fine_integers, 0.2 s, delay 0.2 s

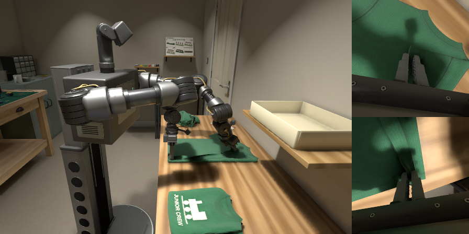R 342 45 24, 4 -24 -97, 20 -95 24, 7. L 676 189 29, 43 40 -81, 67 -74 -1, 9. Base. Camera 485 -828 566, -13 93 -34, 99 15 2
34220,4460,2416,28815,2954,280,660,67572,18874,2853,-26058,-9967,-8451,890,0,0,0

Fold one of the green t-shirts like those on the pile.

34047,5191,2514,29551,3043,178,2614,67059,19407,2955,-26080,-9988,-8451,2617,1,0,3
